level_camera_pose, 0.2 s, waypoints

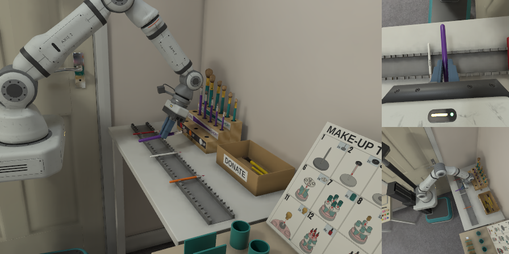R -81 446 1114, -42 88 -21, -43 1 90, 10. Camera 522, 2 35 94, 100 -4 0
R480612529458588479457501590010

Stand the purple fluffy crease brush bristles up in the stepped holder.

R482606533472595484454502589000
